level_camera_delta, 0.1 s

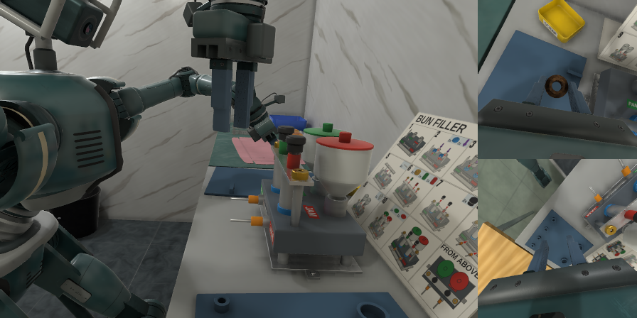R -6 57 403, 0 100 0, 54 0 84, 36. L 135 215 884, 60 80 8, 11 2 -99, 43. Base. Camera 330, 1 26 97, 100 -5 0

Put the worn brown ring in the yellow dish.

R500500500 L554500498500507499492
